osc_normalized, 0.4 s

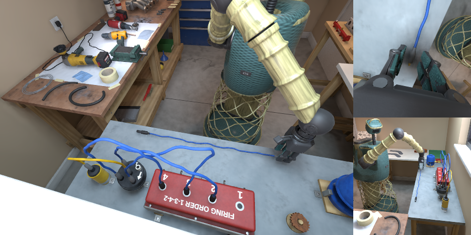R 568 290 864, 0 0 -100, -96 -30 0, 40. Base. Camera 1037 104 1536, -49 -37 -79, -52 85 -8

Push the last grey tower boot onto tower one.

[0.016, -0.043, -0.134, 0.000, 0.000, 0.000, 0.29, 0.000, 0.000, 0.000]
